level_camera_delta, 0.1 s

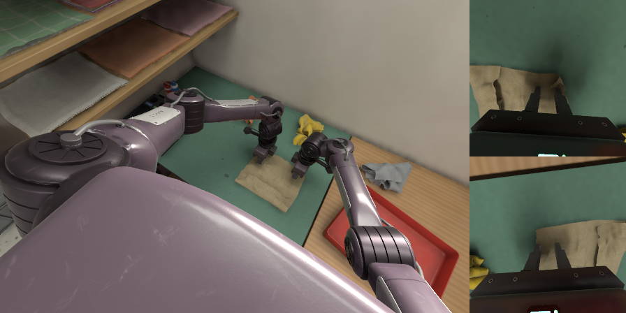R 260 719 340, 0 100 -1, -57 -1 -82, 28. L 121 734 419, -2 100 -3, 57 3 82, 28. Base. Head 35 59. Camera 749, 0 86 51, 100 0 0

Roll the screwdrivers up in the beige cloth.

R505505506499500501500 L509500513500500500500 B500500500
